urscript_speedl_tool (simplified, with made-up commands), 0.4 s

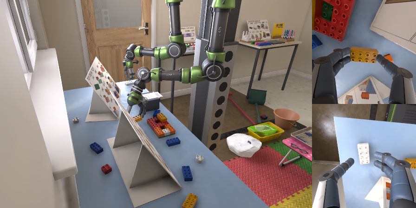R -208 597 1565, 0 100 0, 57 0 -82, 46, tips 0 -32 146, 12 30 146, -12 31 146. L -106 605 976, 0 100 0, -71 0 -71, 58, tips 0 37 145, 12 -38 146, -12 -38 146. Base. Camera 660, 0 47 88, 100 -1 0

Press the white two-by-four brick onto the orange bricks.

right: speedl(in_tool([0.000, 0.000, 0.000, 0.00, 0.00, 0.00]), a=5)
right: rq_move(163)
right: set_thumb([0.000, 0.000, 0.000])
right: set_index([0.000, 0.000, 0.000])
right: set_middle([0.000, 0.000, 0.000])
left: speedl(in_tool([0.157, -0.117, -0.109, 0.03, 0.00, 0.44]), a=5)
left: rq_move(168)
left: set_thumb([0.000, 0.000, 0.000])
left: set_index([0.000, 0.000, 0.000])
left: set_middle([0.000, 0.000, 0.000])
set_base([0.000, 0.000, 0.000])
